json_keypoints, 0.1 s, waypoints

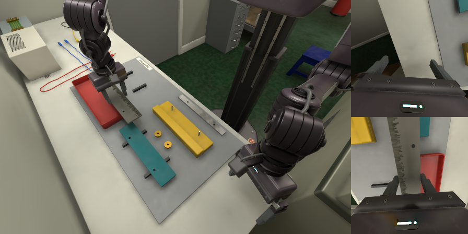R 546 -292 86, 0 0 -100, 99 -16 0, 56. L 549 235 110, 26 8 -96, -53 -82 -21, 110. Base. Camera 734 173 554, -44 -40 -80, -66 75 -1
{"right": {"points": [545.9, -291.9, 205.7, 508.7, -285.8, 85.6, 583.8, -298.3, 85.8]}, "left": {"points": [516.9, 225.4, 225.4, 514.4, 181.1, 96.3, 582.7, 288.2, 123.7]}, "base": [0.0, 0.0, 0.000]}

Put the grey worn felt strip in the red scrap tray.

{"right": {"points": [563.7, -358.7, 203.5, 526.6, -352.8, 83.7, 599.6, -365.0, 83.3]}, "left": {"points": [517.9, 225.8, 225.6, 514.9, 180.8, 96.8, 582.4, 288.7, 123.0]}, "base": [-0.2, 0.1, 0.000]}
